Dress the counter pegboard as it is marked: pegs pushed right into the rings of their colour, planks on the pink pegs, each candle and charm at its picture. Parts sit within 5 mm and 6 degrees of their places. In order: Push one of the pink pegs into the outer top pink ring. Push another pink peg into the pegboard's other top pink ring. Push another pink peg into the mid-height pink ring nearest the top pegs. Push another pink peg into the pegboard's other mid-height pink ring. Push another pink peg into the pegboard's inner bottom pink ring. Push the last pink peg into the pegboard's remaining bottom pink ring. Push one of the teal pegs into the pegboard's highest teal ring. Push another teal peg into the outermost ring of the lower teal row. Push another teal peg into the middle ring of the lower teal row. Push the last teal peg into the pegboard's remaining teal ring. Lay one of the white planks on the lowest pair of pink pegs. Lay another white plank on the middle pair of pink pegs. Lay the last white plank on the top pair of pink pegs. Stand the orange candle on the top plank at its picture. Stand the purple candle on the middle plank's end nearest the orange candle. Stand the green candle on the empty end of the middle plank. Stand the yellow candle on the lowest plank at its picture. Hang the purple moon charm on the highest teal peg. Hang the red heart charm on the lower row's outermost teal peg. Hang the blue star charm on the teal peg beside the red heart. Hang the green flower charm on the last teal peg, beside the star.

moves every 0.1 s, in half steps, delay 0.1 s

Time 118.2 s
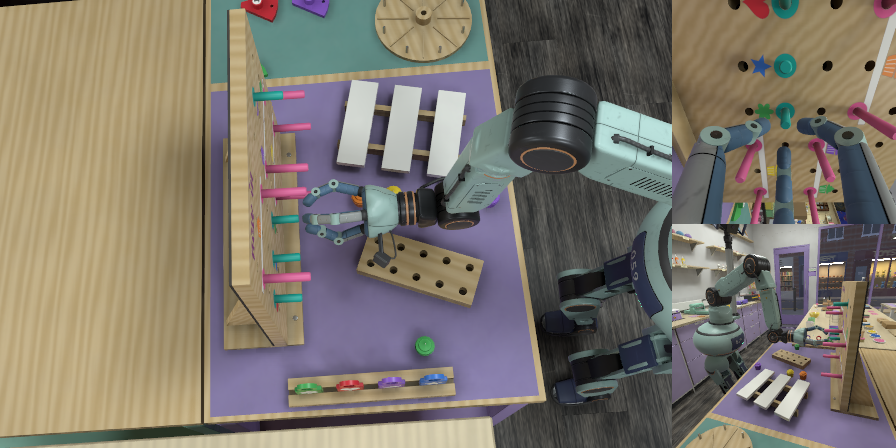C570 R470799366400500496498413549038t500473646i523513646m477513646e552716360

R593522563508500490500
R592522570515502480500
R595522573522502468500
R596522570526502461500
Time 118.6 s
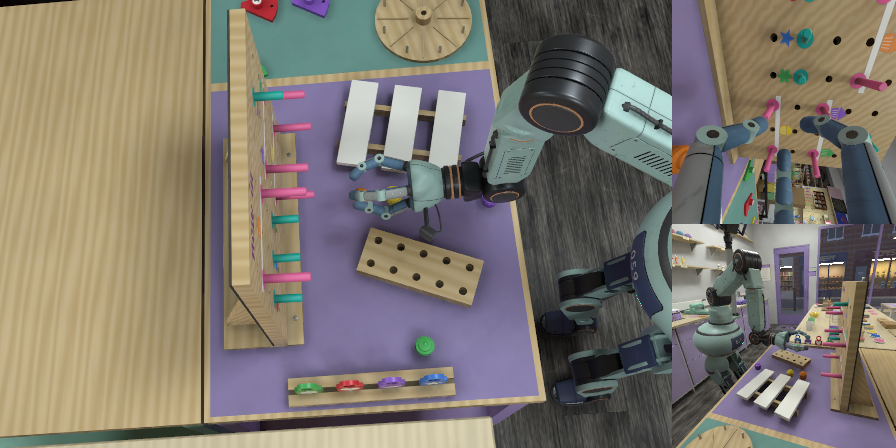C570 R490804380401512498488410542042t500471646i525515646m475515646e557712372

R597524567527504459500
R596524566527504459500
R597524563528502461500
R597524563525502464500
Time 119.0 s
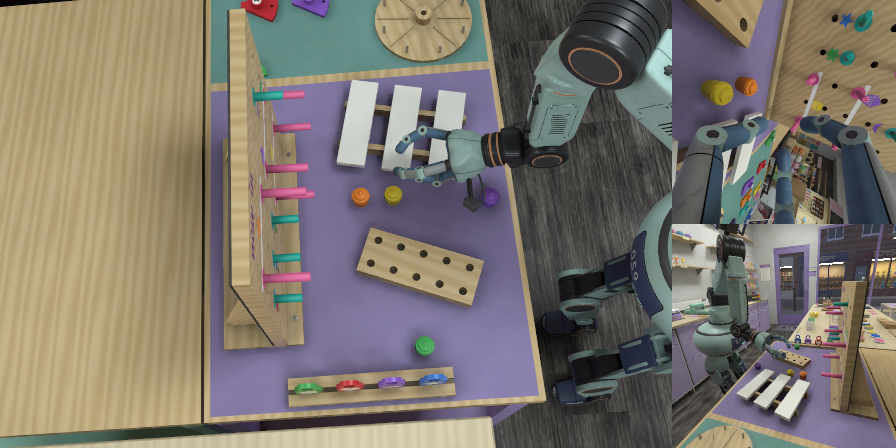C570 R512810394408540505462411524043t500471646i525515646m475515646e569700382

R599526562522504466500
R598528560518502472500
R597532561514502478500
R590536557508502488500
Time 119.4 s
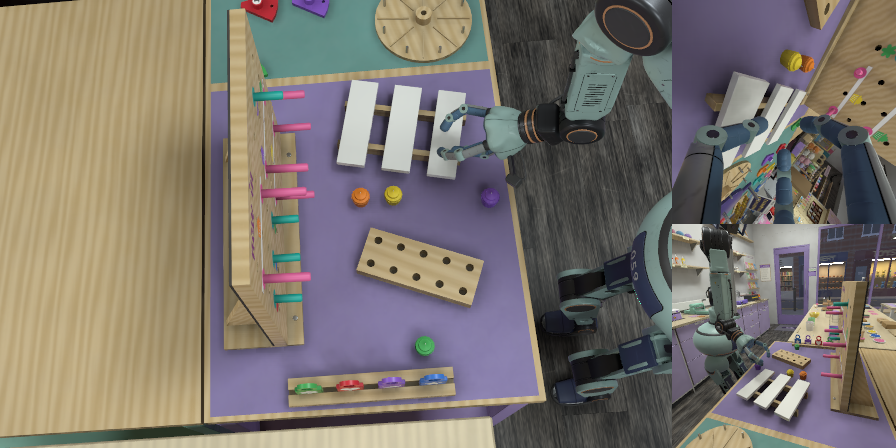C570 R537817409421559515442419511043t500471646i525515646m475515646e583694393

R577538553
R545538541
R515536528
R497524512
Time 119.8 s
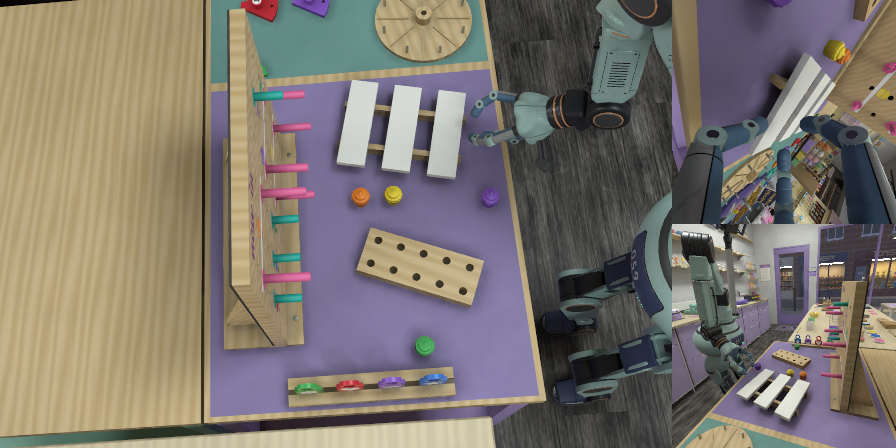C570 R548826418422560515441420511043t500471646i525515646m475515646e588702406

R494510505
hold
hold
hold
hold
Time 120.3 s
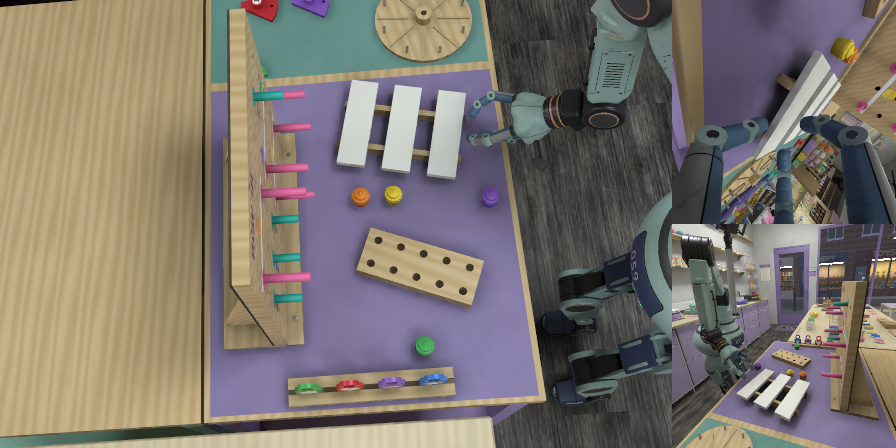C570 R547827419422560516441420511043t500471646i525515646m475515646e588703406

hold
R491514500502500499500
R482528499
R479528498
R484524499
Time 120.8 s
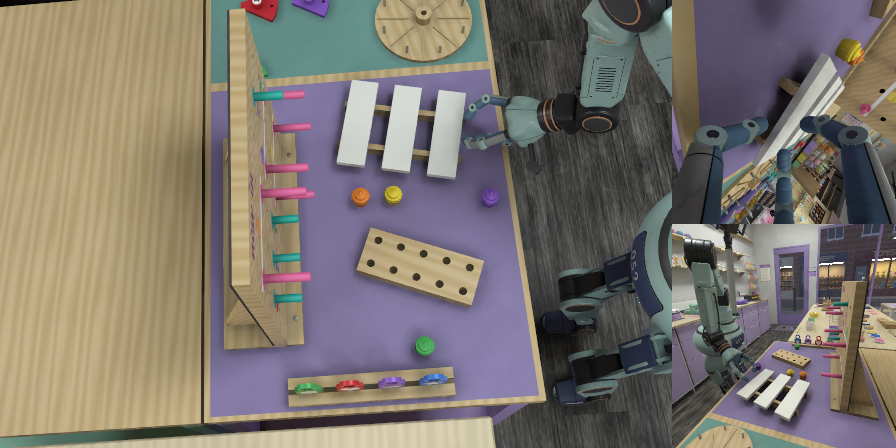C570 R544831419422560516440420510043t500471646i525515646m475515646e585706406

R487514501
R486506502
R474502505
R465500505
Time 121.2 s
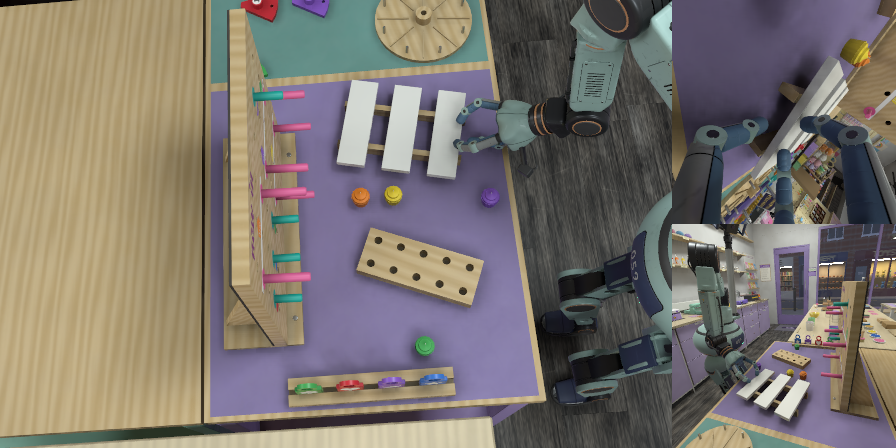C570 R540833419422560516440420510043t500471646i525515646m475515646e581709405

R467500504
R476500505
R487500501
hold
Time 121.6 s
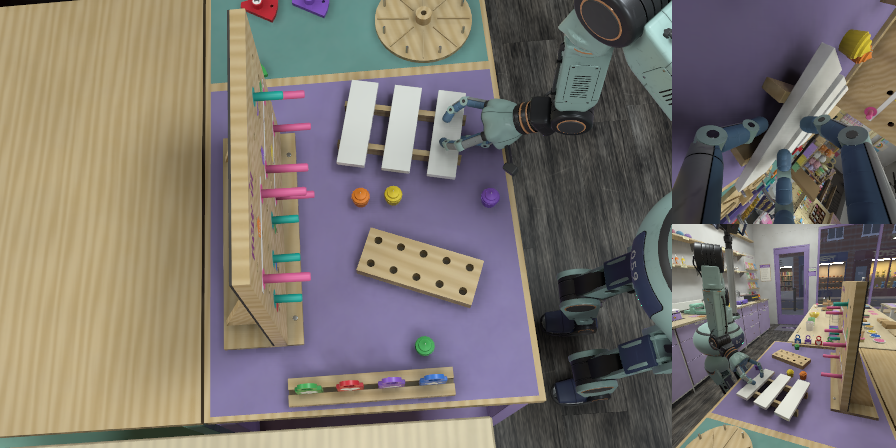C570 R534833420422560516440420510043t500471646i525515646m475515646e579709403

hold
Rt500505500i495497500m505497500
Rt500512500i490494500m510494500
Ri490494500
Rt500506500i490494500m510494500
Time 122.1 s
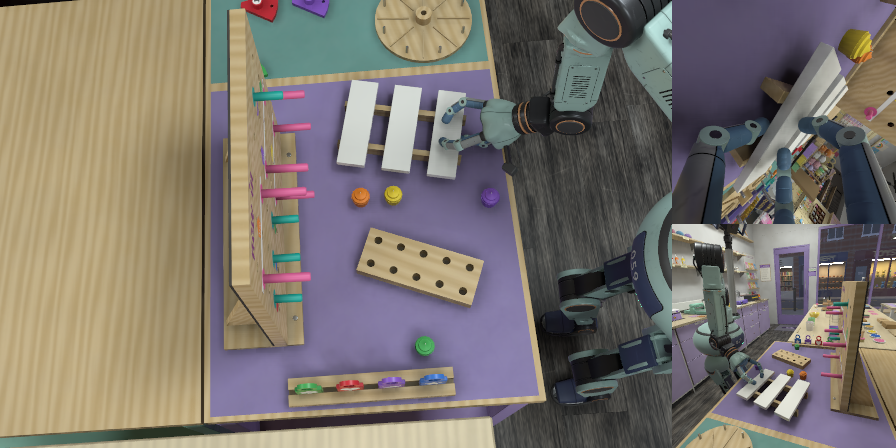C570 R534833420422560516440420510034t500475647i522513647m478513647e579709403

R498502501t500508496i490492494m510493494
Rt500516490i479486485m521486485
Rt500524485i472481477m528481477
Ri477482481m522483482
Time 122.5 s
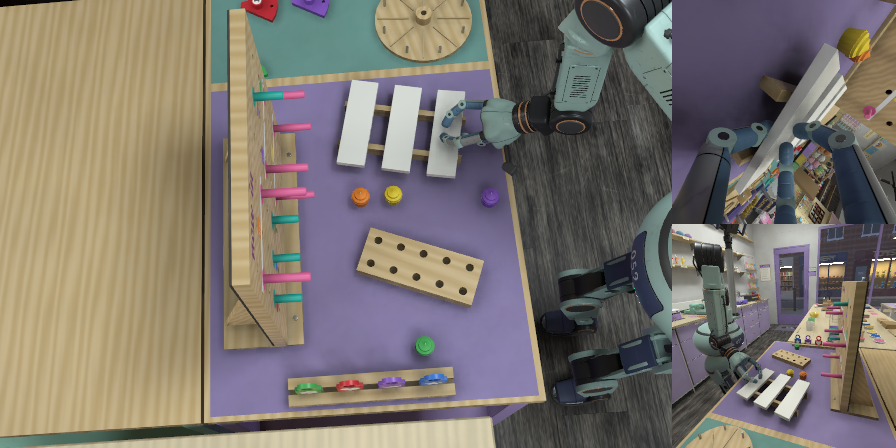C570 R534833420422560516441420510018t500481645i512511644m488511644e579709403

R502504499t500522488i483483486m517484486
hold
hold
R502488499499500507500
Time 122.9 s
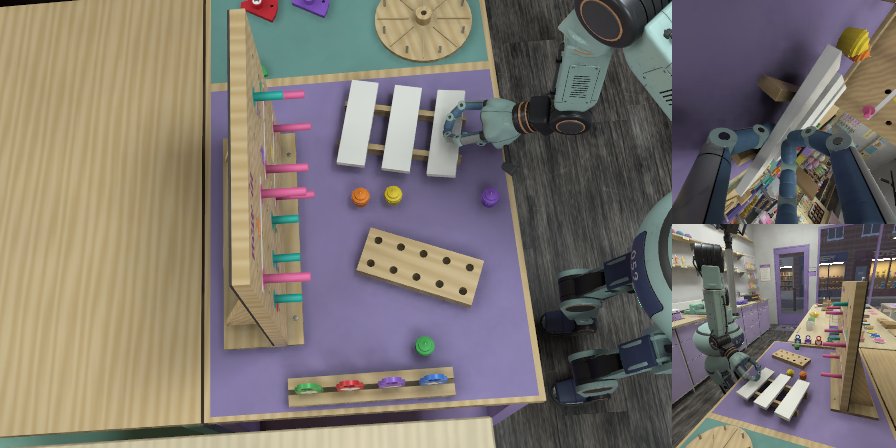C570 R534833420421560516441420510010t500483645i505510641m495510640e579709403

R502470499501498517500
R497454499500498520500t500521488i482484485m517484486
R485440496500496520500
R454438486502494519500
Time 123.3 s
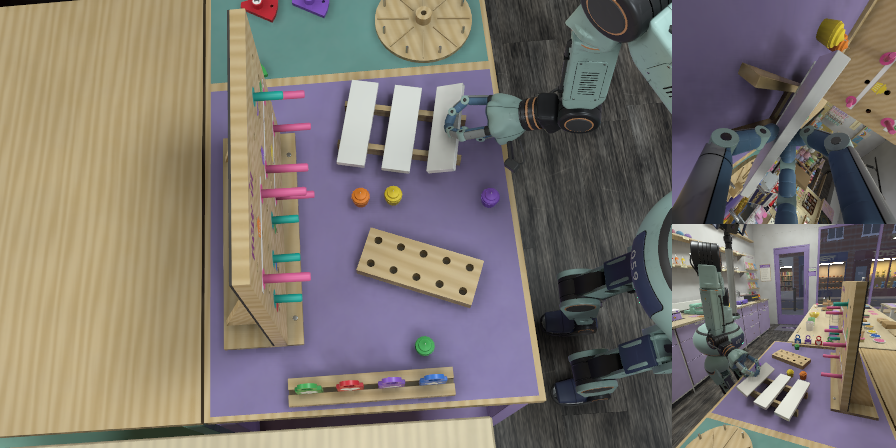C570 R533825420415550516451413509006t500486644i505508641m495508641e581708404

R425444475502492519500
R404454469503490521500
R398464466501490522500
R394470461501490522500
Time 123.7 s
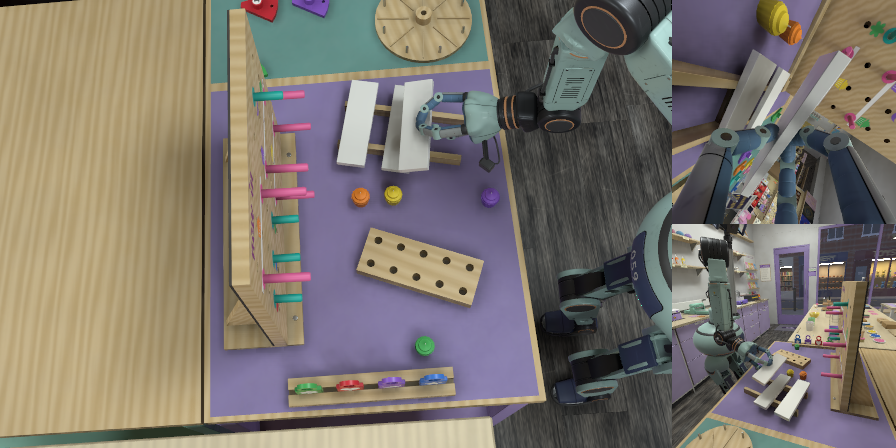C570 R516813415407536511464407504006t500486644i505508641m495508641e577704397

R396472460503490521500
R393474459503490521500
R395476458502488523500
R401484462502488523500
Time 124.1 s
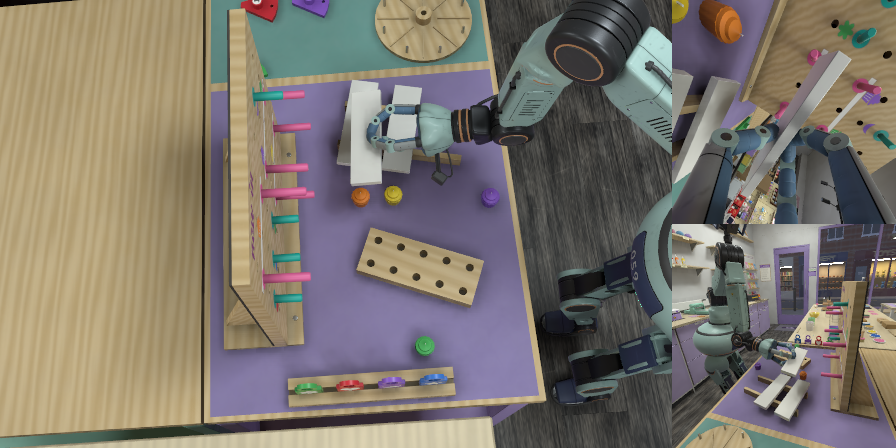C570 R489806404402519502481402500006t500486644i505508641m495508641e565710387

R410492471500490520500
R427500481500494515500
R449508490502496508500
R472510496502498504500
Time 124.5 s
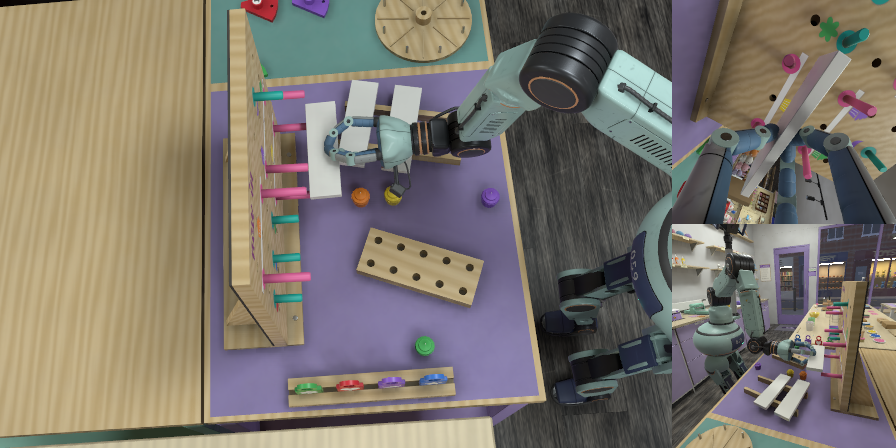C570 R474805400400508497492400499006t500486644i505508641m495508641e560717383

R489506501
hold
hold
R500500500
hold
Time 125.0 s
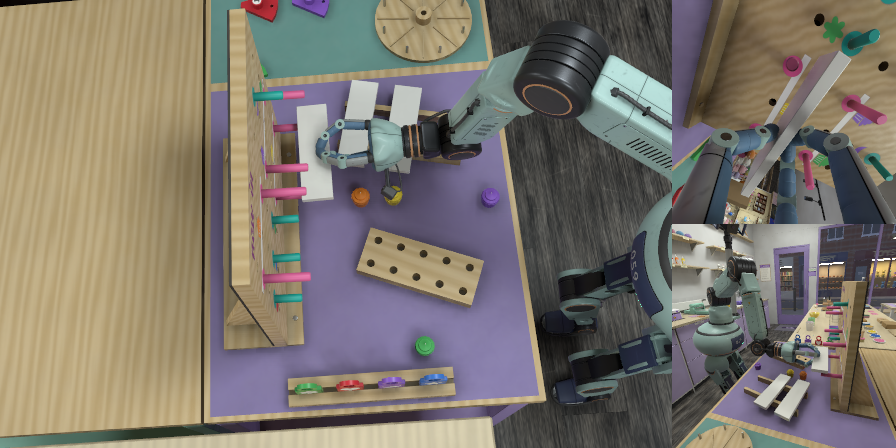C570 R471806400400508497492400498006t500486644i505508641m495508641e558720383

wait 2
R487502500
R471504498
R461506496499500503500
R461508496
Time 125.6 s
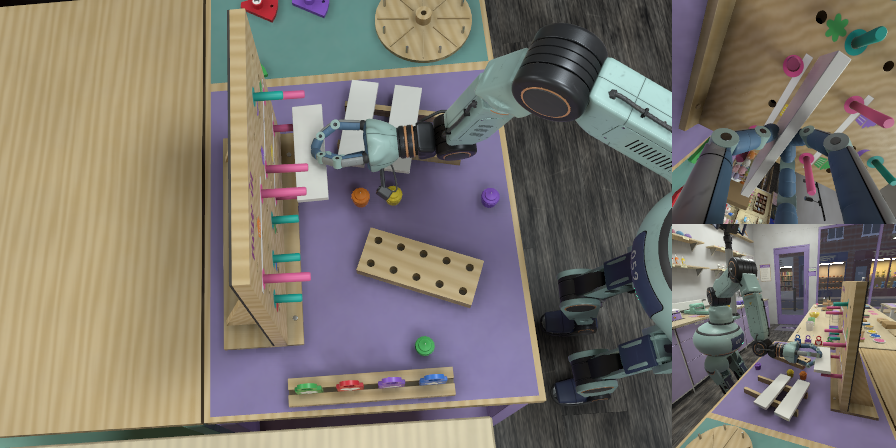C570 R468806400400507497493400498006t500486644i505508641m495508641e557721382

R466512498501502502500
R475514498499502503500
R486512498499502503500
R496508500
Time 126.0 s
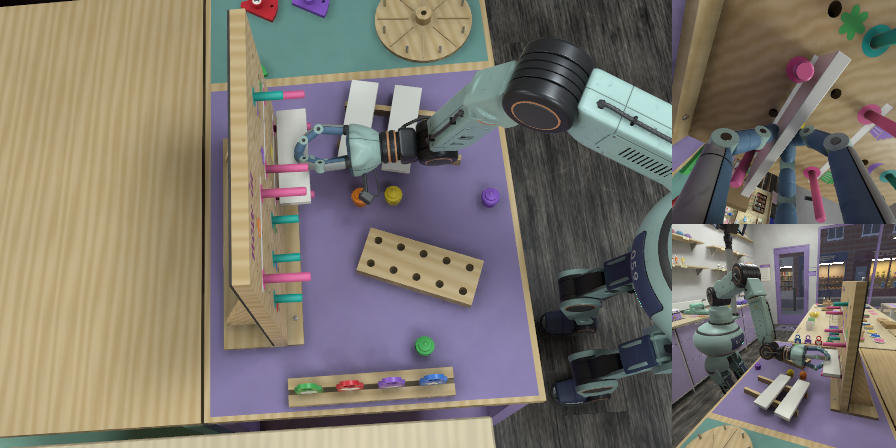C570 R461808399400505497495400499006t500486644i505508641m495508641e555727380

R500504500
hold
hold
Rt500511495i490492493m509492493
Rt500501500i499500500m501500500
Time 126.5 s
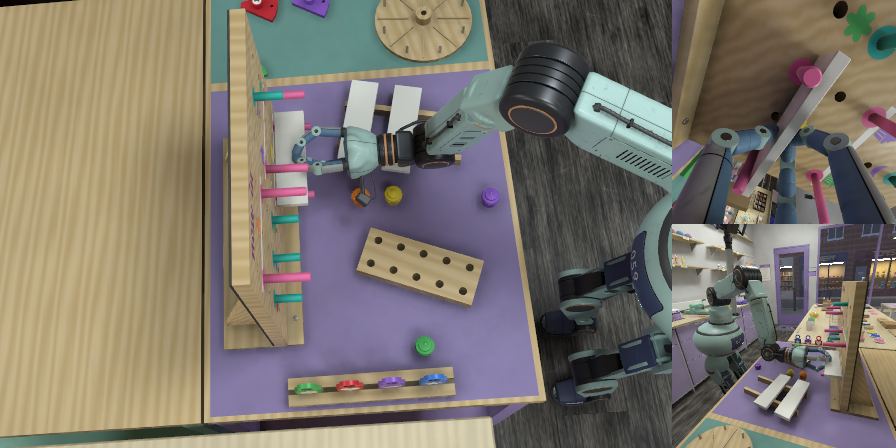C570 R460810399400505498495400499006t500486644i505508641m495508641e554729380

Rt500498500i502501500m498501500
Rt500496500i503502500m497502500
Rt500492500i508503501m492503501
Rt500490501i511503503m489503503
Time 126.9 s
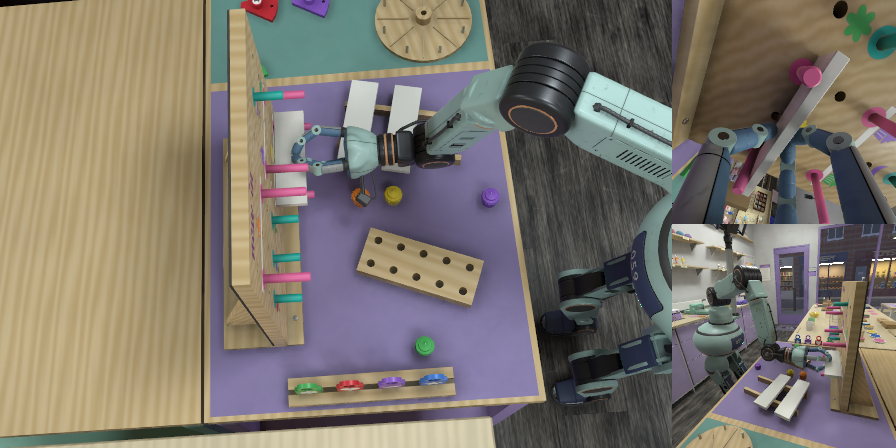C570 R460809399400505498495400499013t500482644i508510642m492510642e554728380

Rt500493502i512503504m488503504
Ri509502503m491502504
Ri506501502m494501502
hold
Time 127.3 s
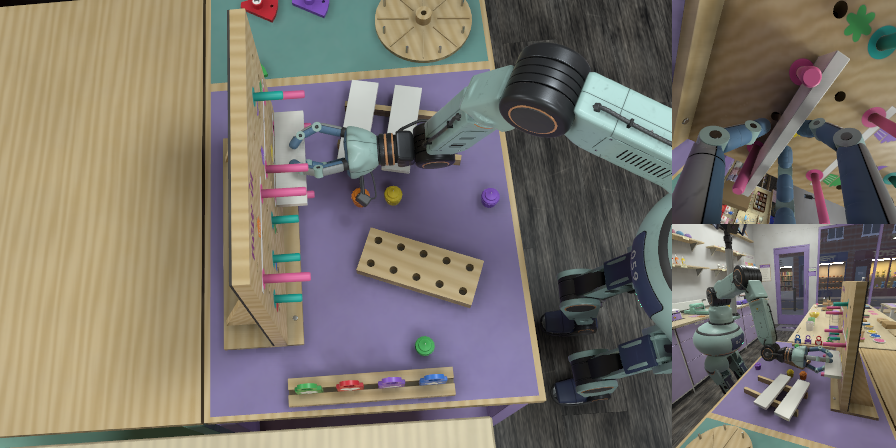C570 R460809399400505498495400499033t500474646i520513646m480513646e554728380

Rm498500500
Ri501500500
hold
R513500500
R538498502
R565496507500502496500t500497500i503502500m497502500
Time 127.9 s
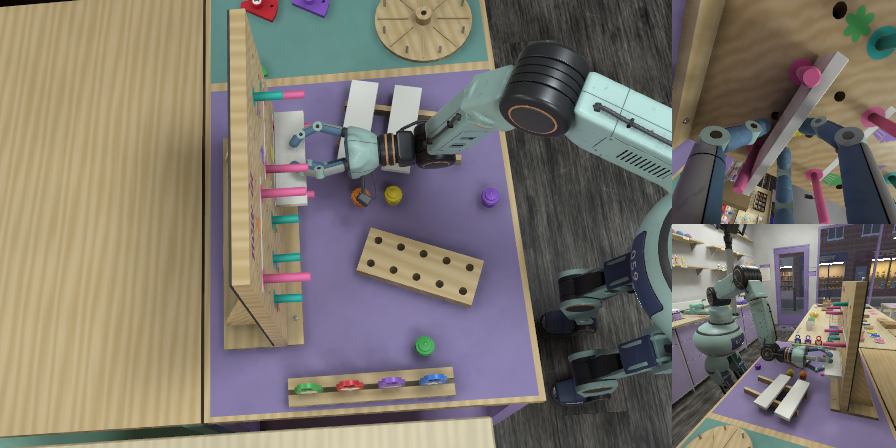C570 R462809399400505498495400499036t500474646i522513646m478513646e555727381

R585496513500504487500
R598502525498506477500
R604512538498510468500
R610518546498512463500
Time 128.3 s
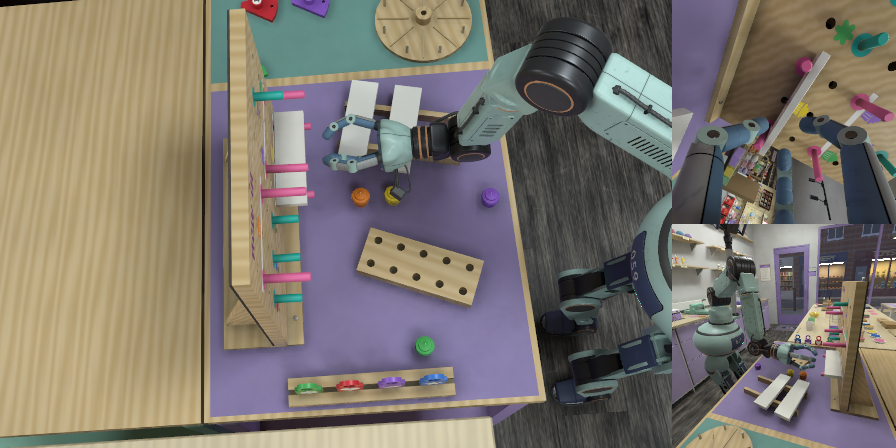C570 R482810403402518502482402500042t500471646i525515646m475515646e562714386

R612522547497512464500
R613524545497510469500
R614526542497510470500
R610530542498510472500
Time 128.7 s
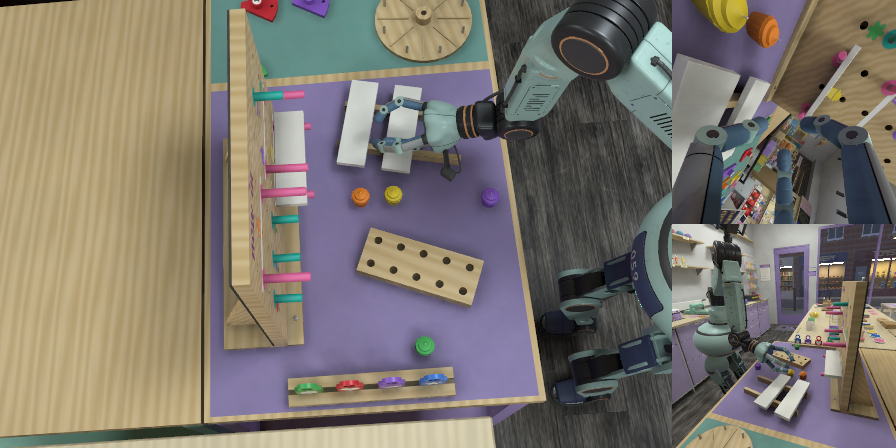C570 R507815413409541510459409505042t500471646i525515646m475515646e573704392

R602534539498508472500
R575538534499508474500
R533540524500506480500
R504532514499504487500
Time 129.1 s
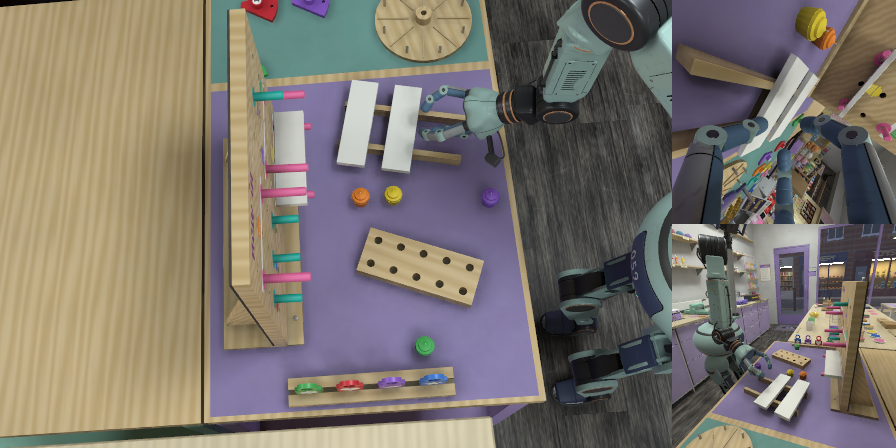C570 R525822420418556514445417508042t500471646i525515646m475515646e579702397

R494516507
R497508503
hold
hold
